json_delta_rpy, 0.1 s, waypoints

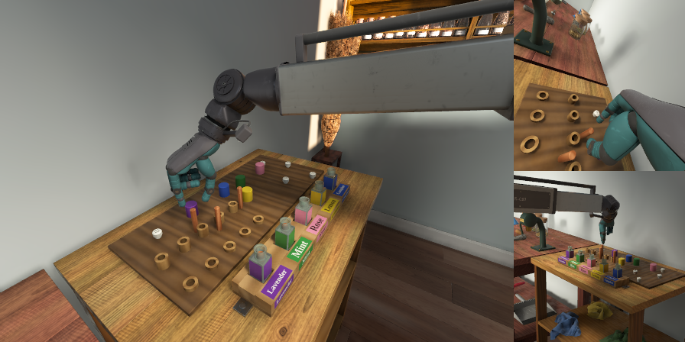R 828 152 96, -1 1 -100, 62 79 0, 15, tips 15 24 122, 15 71 123, 6 36 87, -8 31 78, -18 32 70. Camera 498 428 367, 47 -75 -46, -85 -52 -2

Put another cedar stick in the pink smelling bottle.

{"arm": {"position": {"x": 2.5, "y": 0.4, "z": -3.0}, "rotation": {"roll": -0.1, "pitch": -0.4, "yaw": -0.6}, "grip": 0.15, "thumb": {"thumb_x": 0.1, "thumb_y": -0.4, "thumb_z": 0.0}, "index": {"index_x": -0.1, "index_y": 0.4, "index_z": 0.1}, "middle": {"middle_x": 0.0, "middle_y": 0.1, "middle_z": 0.3}, "ring": {"ring_x": 0.1, "ring_y": -0.2, "ring_z": -0.2}, "little": {"little_x": 0.1, "little_y": 0.2, "little_z": 0.5}}}
